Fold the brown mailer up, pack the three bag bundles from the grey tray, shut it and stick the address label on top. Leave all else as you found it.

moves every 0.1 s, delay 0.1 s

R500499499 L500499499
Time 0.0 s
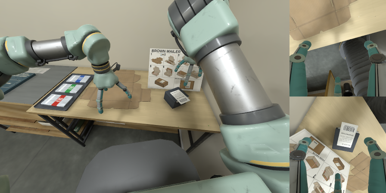C546 R563584372500600500401500487142t500418647i571541647m429541647e526508314 L461586329500600500599500513142t500582647i571459647m429459647e397531300

B500503498
B501511494
B502523489
B503536483
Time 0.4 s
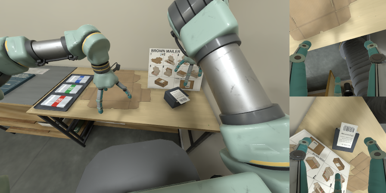C546 R562584372499600500401499487142t500418647i571541647m429541647e524508314 L461586329499600500599501513142t500582647i571459647m429459647e395531300

R494497498 B504547478
B505556473
B506562470
R501499499 B507566467
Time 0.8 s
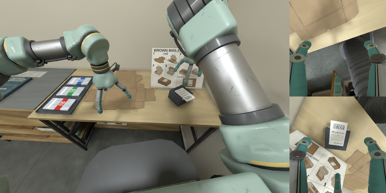C545 R563584372500600500401500487142t500418647i571541647m429541647e528508314 L461586329500600500599500513142t500582647i571459647m429459647e400531299

B507568467
B507569467
B506566468
B506562470
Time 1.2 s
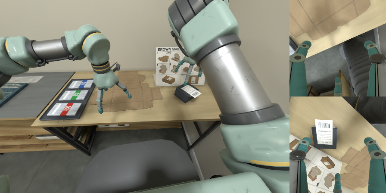C545 R563584372500600500401500487142t500418647i571541647m429541647e529508314 L461586329500600500599500513142t500582647i571459647m429459647e400531299

B505554474
B504546478
B503535483
B502523488
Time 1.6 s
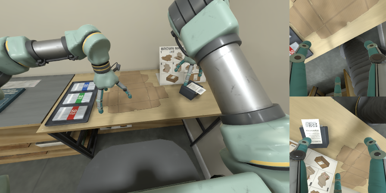C545 R564584372500600500401500487142t500418647i571541647m429541647e529508314 L462586329500600500599500513142t500582647i571459647m429459647e400531300

B501510495
hold
hold
hold
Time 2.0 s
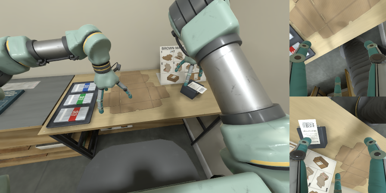C546 R563584372500600500401500487142t500418647i571541647m429541647e527508314 L462586329500600500599500513142t500582647i571459647m429459647e398531300

hold
hold
hold
hold
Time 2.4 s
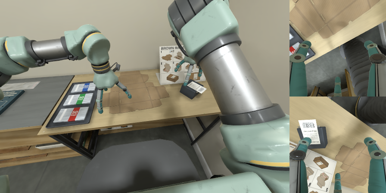C546 R563584372500600500401500487142t500418647i571541647m429541647e527508314 L461586329500600500599500513142t500582647i571459647m429459647e398531300

hold
hold
hold
R502499498500501500500
R504499498500503499500
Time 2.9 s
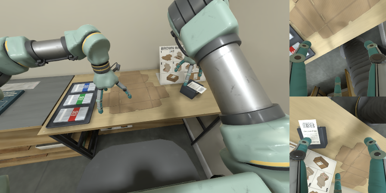C546 R563584372500600500401500487142t500418647i571541647m429541647e526508314 L461586329500600500599500513142t500582647i571459647m429459647e397531300

R507499498499504498500
R510499498499506498500
R512499497499507497500
R515499496499510497500
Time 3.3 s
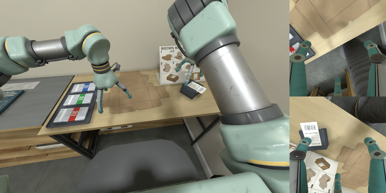C546 R566584372502600499400502494142t500418647i571541647m429541647e527509314 L461586329500600500599500513142t500582647i571459647m429459647e397531300

R517498495499511495500
R520497495499513495500e501513508
R521497495499514494500e500516509
R523497495498516493500e502517510
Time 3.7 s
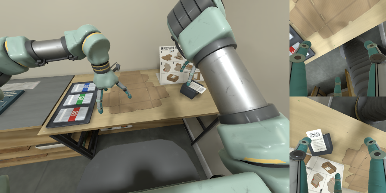C546 R572584371507600497400507506142t500418647i571541647m429541647e526512316 L461586329500600500599500513142t500582647i571459647m429459647e397531300

R524496494499517492500e502517510
R526495493499518491500e502517510
R526493492500519491500e502518510
R526492492500521490500e502519510
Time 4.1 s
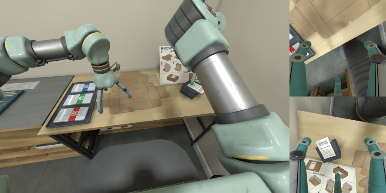C546 R581582368516598492406518529142t500418647i571541647m429541647e526517319 L461586329500600500599500513142t500582647i571459647m429459647e397531300

R527490492500522489500e502521510
R527489491500523487500e502522510
R526488491501524486500e502524510
R525486491503525485500e501524509
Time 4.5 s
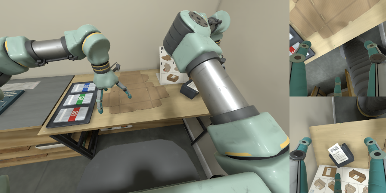C546 R590579366526596487419529550142t500418647i571541647m429541647e527523322 L461586329500600500599500513142t500582647i571459647m429459647e397531300

R523484492504525484500e501525509
R521482492505526483500e501526509
R518482492505526482500e501527508
R516480493506526480500e501530508
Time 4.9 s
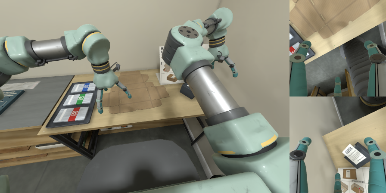C546 R598574363539590482445539574142t500418647i571541647m429541647e526531324 L461586329500600500599500513142t500582647i571459647m429459647e397531300

R512479494508525479500e500529507
R509478496509525478500e501530506
R504478497511525477500e499530504
R500478498512524476500e501531505
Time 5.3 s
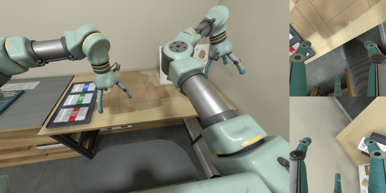C546 R603567362554580475481541589142t500418647i571541647m429541647e526541326 L461586329500600500599500513142t500582647i571459647m429459647e397531300

R495478499514523474500e499532504
R491480501515521473500e499533503
R486481503517520473500e499535501
R481484505519518472500e500535501
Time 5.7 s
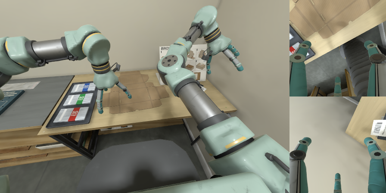C546 R601559362570565470518525595142t500418647i571541647m429541647e524553327 L461586329500600500599500513142t500582647i571459647m429459647e397531300

R476486506520516472500e500536499
R471490507521514471500e498536497
R467494508523511471500e498537496
R463498509524509470500e497536494
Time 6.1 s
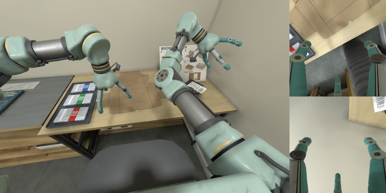C546 R593554365583546469539491592142t500418647i571541647m429541647e523565326 L461586329500600500599500513142t500582647i571459647m429459647e397531300

R462501510524505471500e498536493
R466501509523502471500e501535493
R474496508520498472500e509535494
R485489508516494472500e517534496
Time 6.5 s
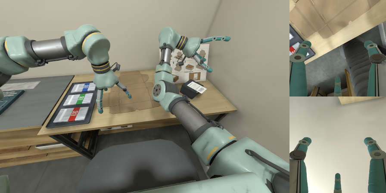C546 R579553369595519475531449580142t500418647i571541647m429541647e523579323 L461586329500600500599500513142t500582647i571459647m429459647e398531300

R492481509512490472500e524533497
R492479511508487471500e528532497
R487479513505485470500e530531496
R481482513501485468500e533532494
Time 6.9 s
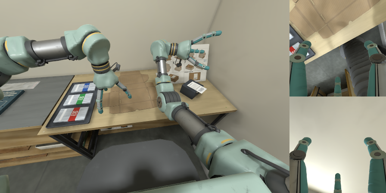C546 R576547373599492487504434575142t500418647i571541647m429541647e531591322 L461586329500600500599500513142t500582647i571459647m429459647e397531300

R479483509497489465500e540530494
R482482499492501459500e552525496
R490480487490515454500e565517497
R496483478490529451500e572509497
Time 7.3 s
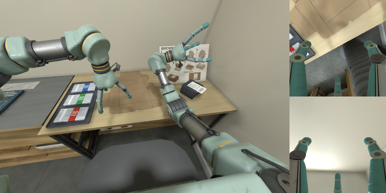C546 R569539375582443495468448579142t500418647i571541647m429541647e548600320 L461586329500600500599500513142t500582647i571459647m429459647e398531300

R497489474492536451500e575502494
R493498474495539451500e574498491
R487505474499540451500e571493488
R480509472505541453500e563490487
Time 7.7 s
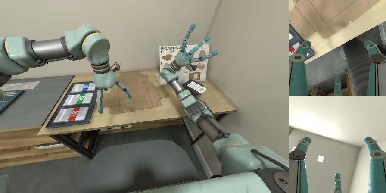C546 R565536367538410478480469593142t500418647i571541647m429541647e574602316 L461586329500600500599500513142t500582647i571459647m429459647e397531300

R471508470511540457500e552486489
R463505468518537462500e538486492
R458504468523535467500e528486495
R458505470528533471500e520486497
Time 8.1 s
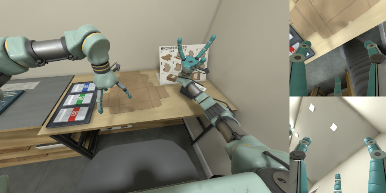C546 R553539357477410463506461592142t500418647i571541647m429541647e591597312 L461586329500600500599500513142t500582647i571459647m429459647e397531300

R459509474531532474500e517486498
R462513478533529475500e515485499
R463518482534525475500e514484500
R464521483533519474500e512482502
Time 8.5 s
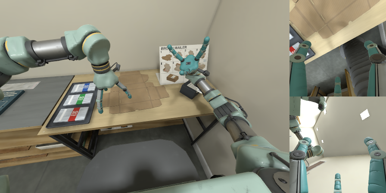C546 R536546348432444452518424563142t500418647i571541647m429541647e597593310 L461586329500600500599500513142t500582647i571459647m429459647e397531300

R464524483532512472500e509478505
R464526480529505469500e507474507
R466529477526500466500e505470509
R470531475522497463500
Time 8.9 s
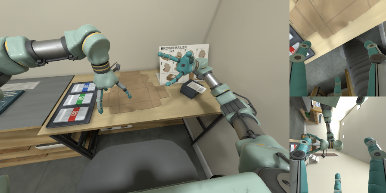C546 R525555343416484448497406535142t500418647i571541647m429541647e601585312 L461586329500600500599500513142t500582647i571459647m429459647e397531300

R476533475520495462500
R484534478518496463500
R491534482517497464500
R498532487517499466500
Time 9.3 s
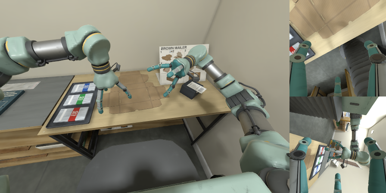C545 R517569335423533446454412511142t500418647i571541647m429541647e602574315 L461586329500600500599500513142t500582647i571459647m429459647e397531300

R504529492517500468500
R509526496517501471500
R512523499517502474500
R514519501517502476500
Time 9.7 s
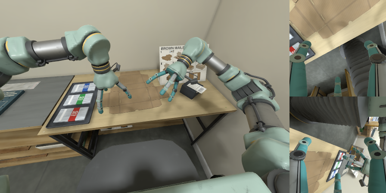C545 R520582333445572458422437494142t500418647i571541647m429541647e603564316 L461586329500600500599500513142t500582647i571459647m429459647e397531300

R515516503516503478500
R516513505515503480500e501475501
R515510506514503483500
R515508506513503485500
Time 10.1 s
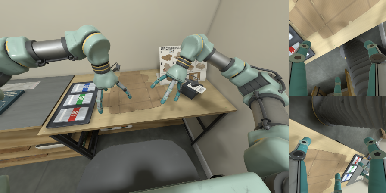C545 R526588336464590475409460488142t500418647i571541647m429541647e605556315 L461586329500600500599500513142t500582647i571459647m429459647e397531300

R514505506512503486500
R513504505511502488500
R512502505510502490500
R510501504508502491500
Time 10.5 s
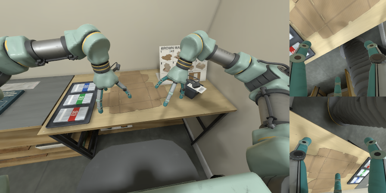C545 R531590338476596487404475486142t500418647i571541647m429541647e605551315 L461586329500600500599500513142t500582647i571459647m429459647e397531300

R509500504507502493500
R507500503506502494500
R506499502505501496500
R504499501503501497500e499493500
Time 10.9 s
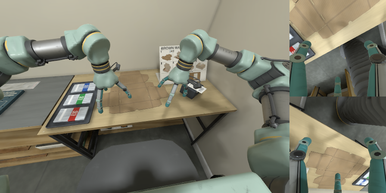C545 R534591340484599496402484487142t500418647i571541647m429541647e606549314 L461586329500600500599500513142t500582647i571459647m429459647e397531300

hold
hold
hold
hold
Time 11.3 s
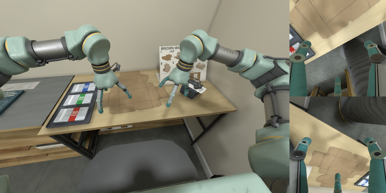C545 R535591340486599498402486487142t500418647i571541647m429541647e606547314 L461586329500600500599500513142t500582647i571459647m429459647e397531300

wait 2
R499498498
R499497497
hold
R499498498
hold
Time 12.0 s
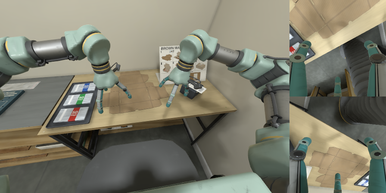C545 R535591340486599498402486487142t500418647i571541647m429541647e606547314 L461586329500600500599500513142t500582647i571459647m429459647e397531300

hold
B502500500
B511500500
B523501501
B535502501
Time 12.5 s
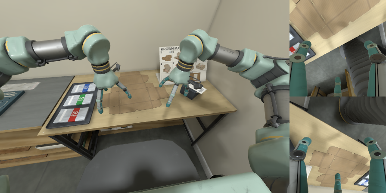C545 R535590341486599499402486487142t500418647i571541647m429541647e606547315 L461586331500600501599500513142t500582647i571459647m429459647e397532301

B542502501
B545501501
B542501502
B535501501
